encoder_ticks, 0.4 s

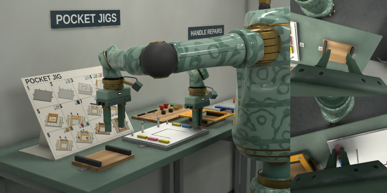R joints 84 42 -107 131 94 -93 142, 309 -150 37, 0 0 -100, 35 94 0, 13. L joints 91 50 -92 99 118 -103 61, 487 264 126, 0 0 -100, 35 94 0, 50. Torso joints 360. Base. Camera -39 1518 479, 31 -93 -19, -95 -32 -2
2999,2527,829,3544,3114,991,3661,13,3085,2619,1004,3179,3394,878,2740,50,360,0,0,2048

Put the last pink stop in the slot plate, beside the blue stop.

2988,2526,827,3537,3101,996,3657,9,3085,2619,1004,3179,3394,878,2740,50,360,0,0,2048
